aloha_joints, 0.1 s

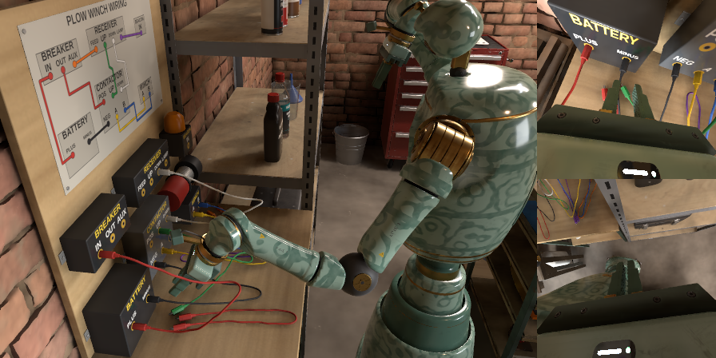R joints 131 36 -67 136 -98 118 -133, 264 -105 418, 32 12 -94, 35 -94 0, 6. L joints 26 29 18 90 47 -93 31, 550 541 97, 59 23 -77, 36 -93 0, 23. Torso joints 355. Base. Camera 64 1118 794, 35 -79 -50, -92 -40 0
[0.449, 0.509, 0.306, 1.564, 0.825, -1.621, 0.547, 0.21, 2.287, 0.630, -1.162, 2.366, -1.717, 2.056, -2.324, 0.06, 0.355, 0.000, 0.000, 0.000]

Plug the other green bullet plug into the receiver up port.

[0.453, 0.430, 0.284, 1.639, 0.679, -1.705, 0.750, 0.21, 2.287, 0.630, -1.161, 2.367, -1.717, 2.056, -2.324, 0.07, 0.355, 0.000, 0.000, 0.000]
